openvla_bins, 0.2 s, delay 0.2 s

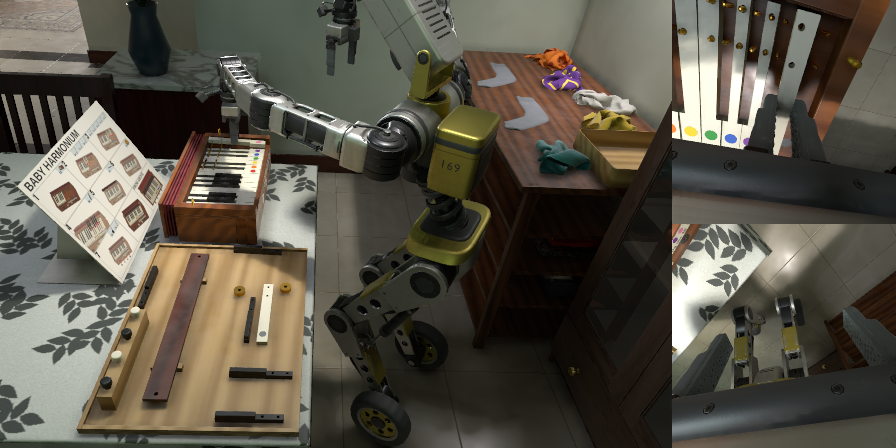R 15 -462 1423, -6 80 60, 50 -50 71, 110. L -302 -260 1466, -6 80 60, -3 -61 80, 15. Base. Camera 824, 6 -80 -60

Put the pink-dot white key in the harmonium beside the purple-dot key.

128 128 128 128 128 128 255 127 132 130 128 128 128 0 128 128 128
